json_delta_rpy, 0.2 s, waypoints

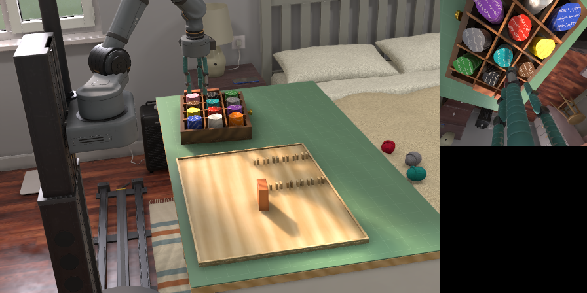R 398 368 118, -1 6 -100, -37 -93 -5, 52. Base. Camera 157 -1654 861, 14 89 -44, 98 -18 -5

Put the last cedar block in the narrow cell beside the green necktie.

{"arm": {"position": {"x": 4.7, "y": -53.9, "z": 2.0}, "rotation": {"roll": -0.3, "pitch": 0.6, "yaw": -6.0}}, "base": {"forward": 0.0, "left": -0.1, "turn_left": 0.0}}
